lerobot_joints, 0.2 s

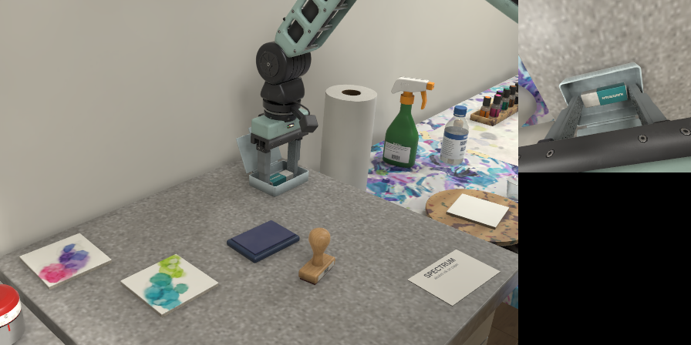R joints -5 55 -2 89 3 36 2, 787 -86 20, 0 0 -100, 1 100 0, 69. Torso joints 756. Camera 130 665 515, 61 -65 -44, -72 -69 2
{"j1.pos": -5.0, "j2.pos": 55.0, "j3.pos": -2.3, "j4.pos": 88.7, "j5.pos": 3.3, "j6.pos": 36.1, "j7.pos": 1.7, "grip.pos": 62, "t1.pos": 755.7}

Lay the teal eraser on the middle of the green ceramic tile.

{"j1.pos": -4.9, "j2.pos": 54.9, "j3.pos": -2.2, "j4.pos": 88.9, "j5.pos": 3.3, "j6.pos": 36.1, "j7.pos": 1.6, "grip.pos": 26, "t1.pos": 755.6}
